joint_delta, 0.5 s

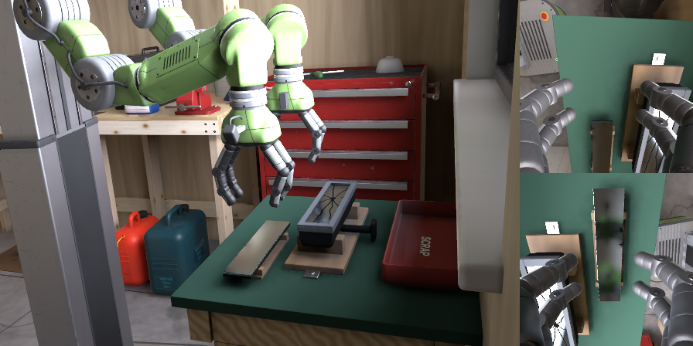R joints 19 -9 37 81 53 -138 -137, 446 -320 122, 0 0 -100, -99 15 0, 59, tips 18 -38 147, 18 38 147, -18 38 147, -18 -38 147. L joints -35 18 21 65 133 131 -21, 482 -85 129, 0 0 -100, 99 -15 0, 70, tips 18 43 147, 18 -43 147, -18 -43 147, -18 43 147. Torso joints 845. Base. Camera 620 -1127 405, -19 94 -29, 98 18 -7

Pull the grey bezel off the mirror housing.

R498498501502499500502501i500500500m500500500r500500500 L501496503504499503497501t500501500i500500500m500500500r500500500 B566433500
